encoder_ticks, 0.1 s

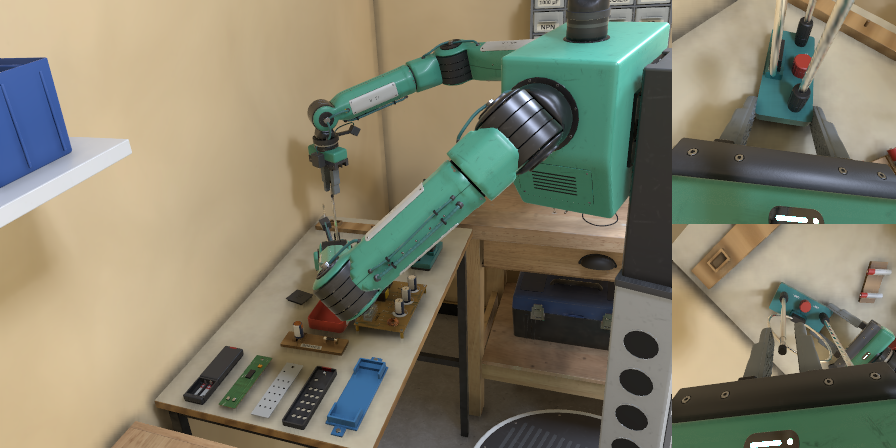R joints 86 5 -103 57 -87 77 153, 713 6 194, 1 -1 -100, -98 19 -1, 24. L joints 41 36 -75 84 -129 16 1, 653 92 20, 55 -62 -57, -75 -66 0, 58. Torso joints 757. Base. Camera -338 1208 887, 59 -67 -45, -78 -61 -11
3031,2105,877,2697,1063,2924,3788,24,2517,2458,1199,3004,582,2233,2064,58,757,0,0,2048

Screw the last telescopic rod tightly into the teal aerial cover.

3046,2111,884,2710,1069,2935,3790,24,2515,2459,1201,3003,577,2232,2063,80,757,0,0,2048
